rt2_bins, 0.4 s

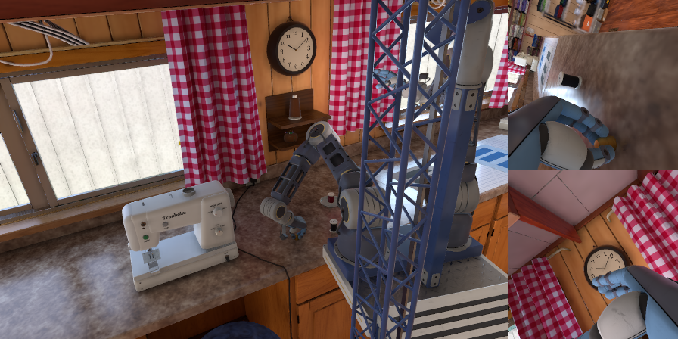R 618 -94 584, 9 99 9, 91 -11 41, 81, tips 13 -10 103, 18 89 104, 3 90 105, -11 90 102. L 497 257 20, 31 3 -95, -13 99 -1, 9, tips 13 -27 104, 20 -48 105, 5 -50 105, -8 -34 53. Camera -547 540 833, 90 -12 -42, -17 -98 -8

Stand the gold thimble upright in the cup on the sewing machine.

0 128 128 128 128 128 128 0 128 128 128 128 128 128 128 128 128 128 128 128 128 129 129 128 128 128 255 128 127 128 128 129 128 128 128 128 128 127 126
